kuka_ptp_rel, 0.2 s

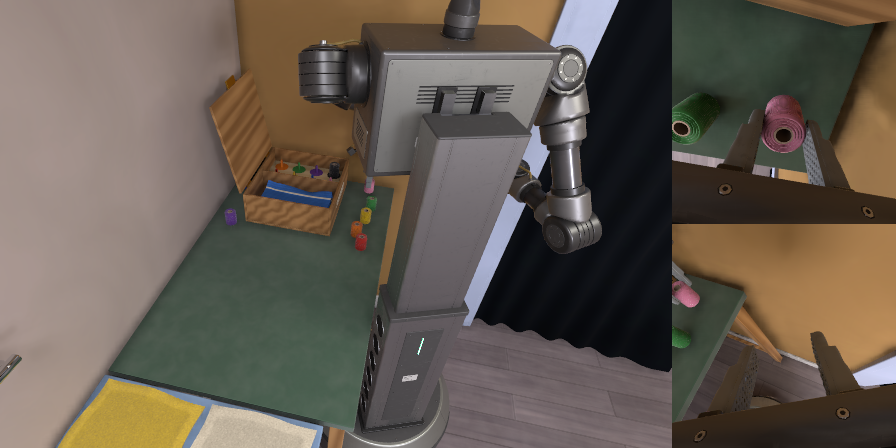R joints -33 14 -3 133 -13 -54 16, 341 -249 188, 69 13 -72, 20 -98 2, 50. L joints 65 -11 -121 46 -55 -2 -138, 505 -1 60, 1 0 -100, 93 -36 1, 36. Torso joints 941. Base. Camera -757 387 969, 74 -16 -65, -16 -99 6

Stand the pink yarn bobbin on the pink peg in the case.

R: PTP_REL {A1 -0.02, A2 0.14, A3 0.02, A4 -0.01, A5 -0.07, A6 0.07, A7 0.20}
L: PTP_REL {A1 2.88, A2 2.13, A3 2.02, A4 6.65, A5 -2.27, A6 -1.72, A7 2.95}
L: GRIP(26.6)
